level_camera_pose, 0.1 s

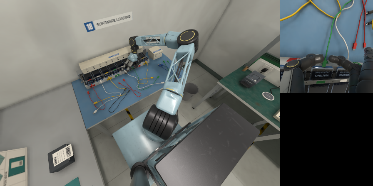R -71 775 798, -10 97 -24, -74 -23 -63, 12, tips 0 -19 158, 30 118 163, 0 16 160, -30 120 161. Base. Camera 1630, 0 85 53, 100 0 0
R482694449490597476426477437012t500500500i500500500m500500500r500500500 B500500500

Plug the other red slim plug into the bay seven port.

R482694449490597476426477436015t500498500i500507494m500502500r500505496
